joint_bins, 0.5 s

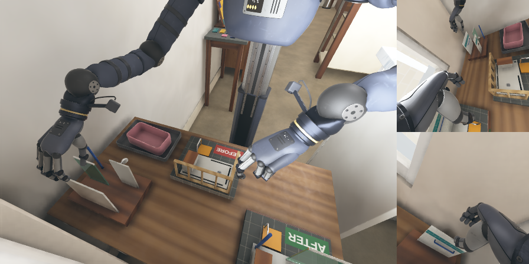R joints 37 22 -18 72 27 -53 1, 718 -275 1075, 23 0 -97, 96 15 22, 39, tips 15 21 124, 21 75 125, 4 75 125, -13 74 122, -28 76 110. L joints 89 52 -115 111 63 -31 25, 499 150 1089, 0 0 -100, -68 73 0, 75, tips 15 -2 124, 24 -92 125, 7 -91 126, -10 -41 66, -21 -39 59. Torso joints 924. Base. Camera 784 135 1487, -60 -33 -73, -47 88 -1

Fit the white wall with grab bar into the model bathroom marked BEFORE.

163 116 121 51 145 124 101 101 128 126 128 128 128 128 128 128 128 128 128 128 128 128 128 128 128 128 128 128 128 128 199 128 128 128 128 128 128 128 128 128 128 128 128 128 128 128 128 128 128 128
